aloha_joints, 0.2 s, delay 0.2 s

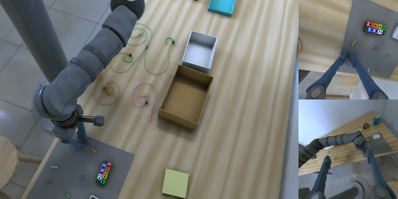R joints 62 48 -28 141 -127 99 17, 420 -86 389, 46 66 -59, 65 -71 -28, 124. L joints 73 12 -87 73 -142 98 -100, 606 10 25, 13 0 -99, 74 -66 9, 13. Camera 899 68 829, -37 24 -90, 44 89 6
[1.275, 0.203, -1.510, 1.271, -2.485, 1.715, -1.738, 0.10, 1.088, 0.832, -0.495, 2.466, -2.223, 1.730, 0.303, 1.00]

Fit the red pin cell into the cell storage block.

[1.332, 0.143, -1.606, 1.198, -2.458, 1.741, -1.932, 0.10, 1.088, 0.831, -0.495, 2.466, -2.224, 1.730, 0.304, 1.00]
